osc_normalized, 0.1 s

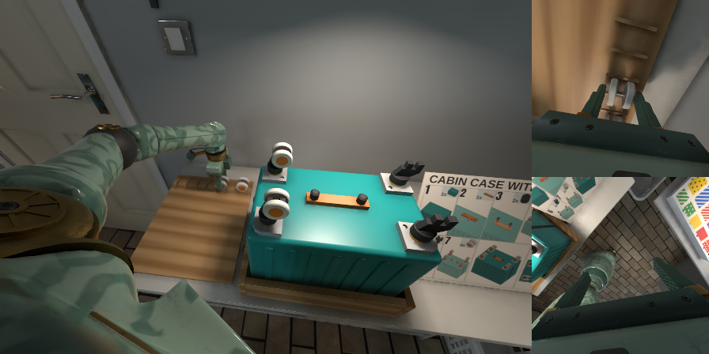R 415 -390 500, 0 0 -100, 0 -100 0, 110. L 483 527 39, -1 0 -100, 86 52 -1, 50. Base. Head 38 45. Camera 143 50 624, 56 43 -71, 61 -79 0

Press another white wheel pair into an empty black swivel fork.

[0.000, 0.000, 0.000, 0.000, 0.000, 0.000, -1.00, 0.000, -0.005, -0.008, 0.000, 0.000, 0.000, 0.09, 0.000, 0.000, 0.000, 0.000, 0.000]
